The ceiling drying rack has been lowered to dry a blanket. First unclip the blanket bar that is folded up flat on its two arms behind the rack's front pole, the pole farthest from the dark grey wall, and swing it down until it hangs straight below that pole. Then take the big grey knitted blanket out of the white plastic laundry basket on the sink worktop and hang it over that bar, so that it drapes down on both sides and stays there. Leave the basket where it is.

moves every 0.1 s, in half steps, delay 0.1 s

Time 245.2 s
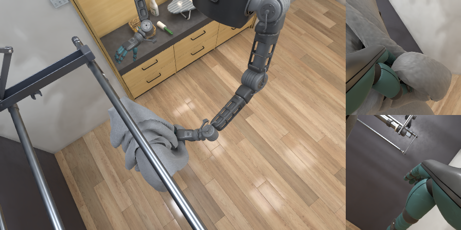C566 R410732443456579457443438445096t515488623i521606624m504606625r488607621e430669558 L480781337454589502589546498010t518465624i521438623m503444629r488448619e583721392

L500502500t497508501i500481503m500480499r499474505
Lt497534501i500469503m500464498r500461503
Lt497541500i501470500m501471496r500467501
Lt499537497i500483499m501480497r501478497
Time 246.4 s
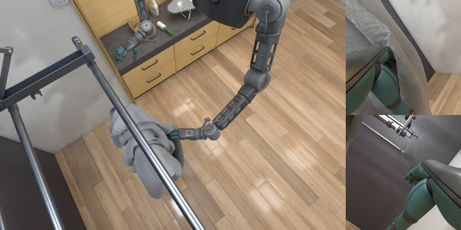C566 R410732443456579457443438445096t515488623i521606624m504606625r488607621e430669558 L482777338454589502589546498096t515521618i521381617m504385621r488385616e587721392

L531460510500498502500i500500499
L536456513500494502500i500503502
L542454516499492504500i500505503
L549450521499486506500
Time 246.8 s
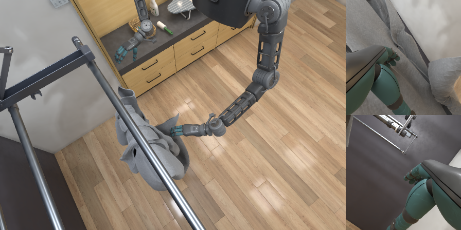C566 R410732443456579457443438445096t515488623i521606624m504606625r488607621e430669558 L488770340454589501589546499096t515521618i521381616m504385621r488385616e598721394

L554448526499480508500i500503502
L561446531498474510500e587496560
L563444532496472511500e583494572
L563444534496472511500
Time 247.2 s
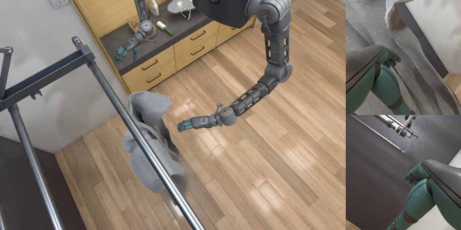C566 R410732443456579457443438445096t515488623i521606624m504606625r488607621e430669558 L501758345449586492585552513096t515521618i521385619m504385621r488384616e615721402

L563442534498472512500
L563442534498470512500
L561446533498472510500
L550456527497476508500
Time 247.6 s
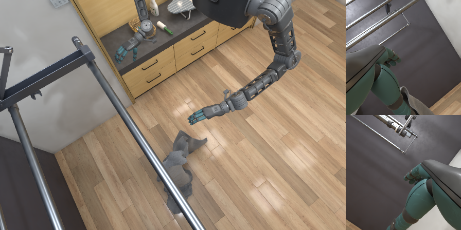C566 R410732443456579457443439445096t515488623i521606624m504606625r488607621e430669558 L514746352445581479576559528096t515521618i521385619m504385621r488384616e628719420

L535466518497482506500
L519482509
hold
L500500498500500500500
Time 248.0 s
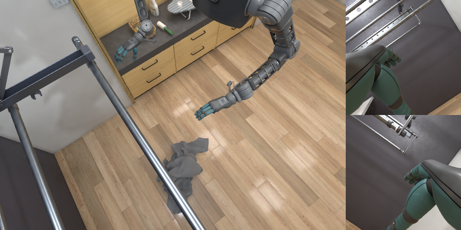C566 R410732443456579457443438445096t515488623i521606624m504606625r488607621e430669558 L520740355445579473571561535096t515521618i521385619m504385621r488384616e631717435

hold
hold
hold
hold
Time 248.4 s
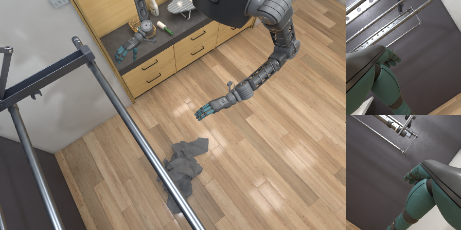C566 R410732443456579457443438445096t515488623i521606624m504606625r488607621e430669558 L520740355445579472571561535096t515521618i521385619m504385621r488384616e631717435

hold
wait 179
R500500498
R501498494498498500500
R504496491492496499500
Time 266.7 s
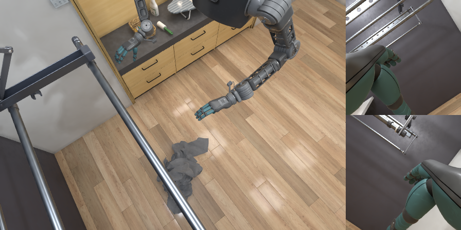C566 R410732443456579457443438445096t515488623i521606624m504606625r488607621e430669558 L520740355445579473571561535096t515521618i521385619m504385621r488384616e631717435

R507496485488496498500
R512496480486494498500
R515494474482490497500
R517492475480488496500
